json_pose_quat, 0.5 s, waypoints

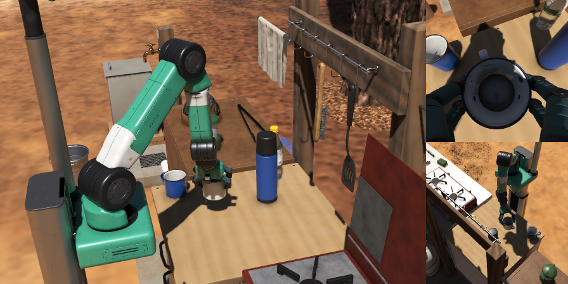R 412 306 132, 22 55 -81, 92 -39 -1, 70, tips 19 -45 146, 18 42 146, -18 43 147, -18 -44 146. Camera 89 -1239 1072, 18 88 -45, 97 -23 -5
{"arm": {"position": [0.412, 0.306, 0.132], "rotation": [0.176, -0.792, -0.526, -0.257], "gripper": 0.070, "thumb": [0.019, -0.045, 0.146], "index": [0.018, 0.042, 0.146], "middle": [-0.018, 0.043, 0.147], "ring": [-0.018, -0.044, 0.146]}}

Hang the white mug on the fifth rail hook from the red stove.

{"arm": {"position": [0.435, 0.337, 0.271], "rotation": [0.207, -0.798, -0.483, -0.294], "gripper": 0.055, "thumb": [0.018, -0.030, 0.145], "index": [0.018, 0.015, 0.141], "middle": [-0.018, 0.016, 0.142], "ring": [-0.018, -0.018, 0.142]}}
